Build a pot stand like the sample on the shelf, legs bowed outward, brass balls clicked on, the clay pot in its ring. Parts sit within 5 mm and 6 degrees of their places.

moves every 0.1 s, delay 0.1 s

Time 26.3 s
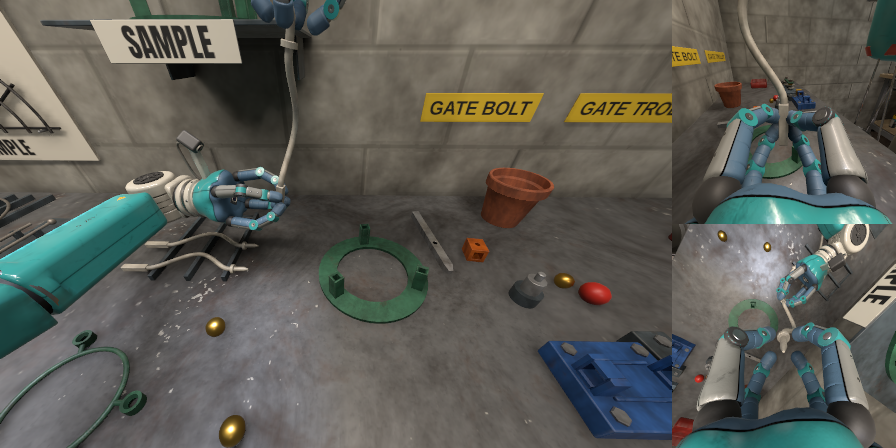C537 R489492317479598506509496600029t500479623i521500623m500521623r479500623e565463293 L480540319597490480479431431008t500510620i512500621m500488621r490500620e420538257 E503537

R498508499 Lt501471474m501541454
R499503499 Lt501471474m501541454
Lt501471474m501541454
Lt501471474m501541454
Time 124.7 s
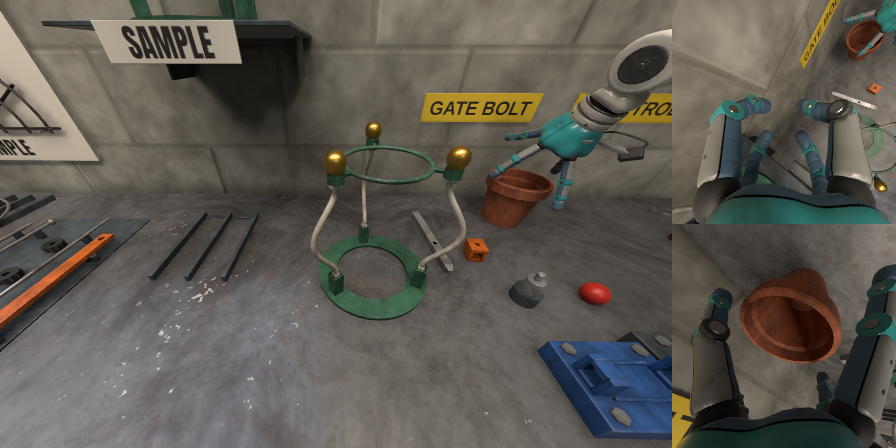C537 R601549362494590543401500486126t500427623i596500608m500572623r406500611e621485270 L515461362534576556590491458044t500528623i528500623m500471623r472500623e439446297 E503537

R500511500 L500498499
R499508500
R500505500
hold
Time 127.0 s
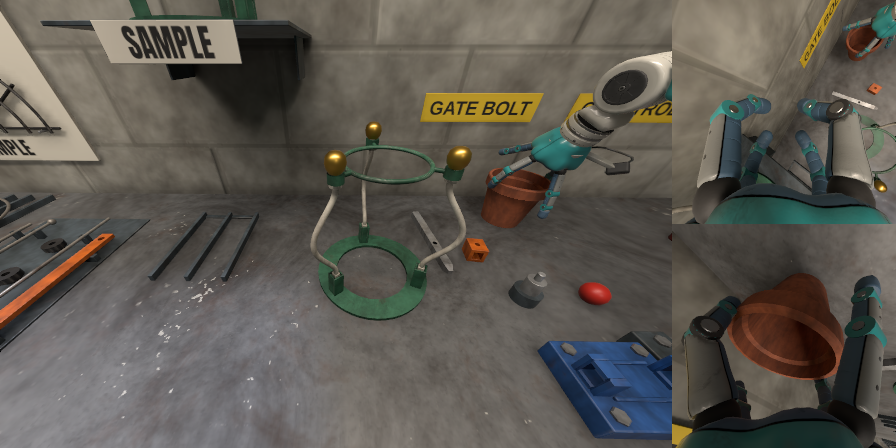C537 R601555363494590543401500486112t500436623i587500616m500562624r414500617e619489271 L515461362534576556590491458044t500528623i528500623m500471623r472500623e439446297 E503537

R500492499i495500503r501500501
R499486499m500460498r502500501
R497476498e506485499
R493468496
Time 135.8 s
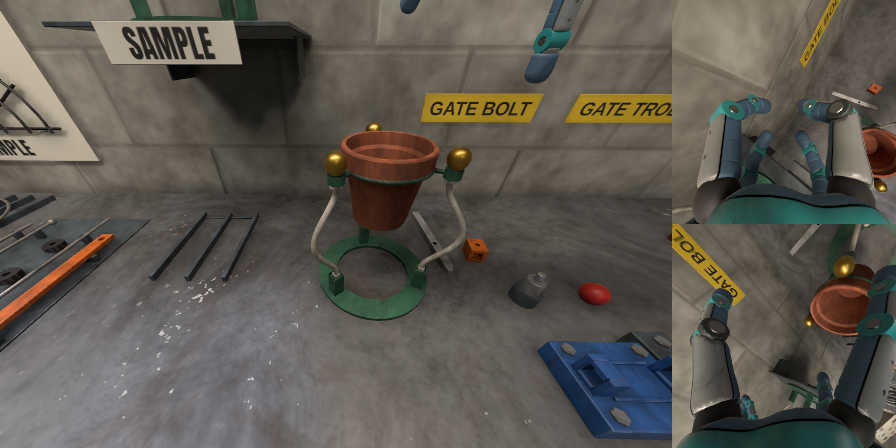C537 R533487319496576564401505489126t500427623i596500608m500573623r404500609e608452281 L515461362534576556590491458044t500528623i528500623m500471623r472500623e439446297 E503537

hold
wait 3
R500498499501500500500
hold
R500499498
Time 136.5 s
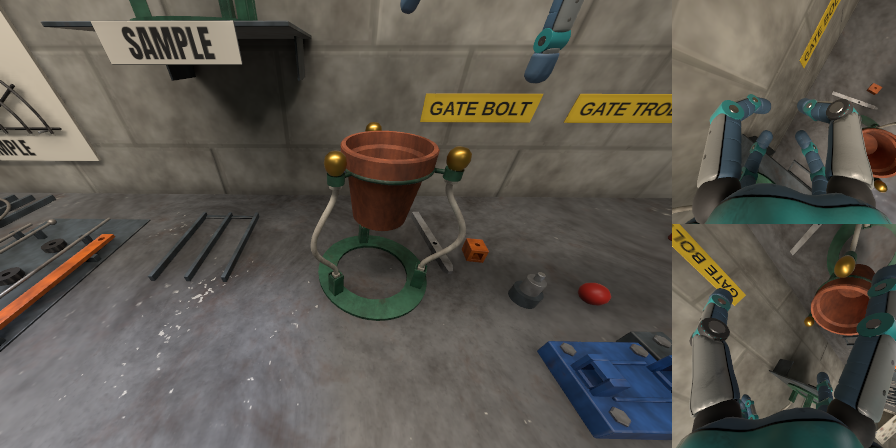C537 R533487319496576565401505489126t500427623i596500608m500573623r404500609e608452281 L515461362534576556590491458044t500528623i528500623m500471623r472500623e439446297 E503537

hold
hold
hold
hold
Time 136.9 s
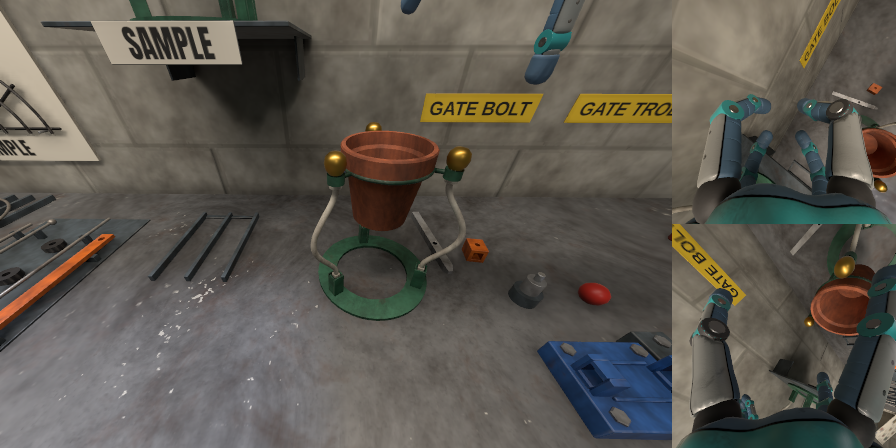C537 R534487319496576565401505489126t500427623i596500608m500573623r404500609e608452281 L515461362534576556590491458044t500528623i528500623m500471623r472500623e439446297 E503537

done
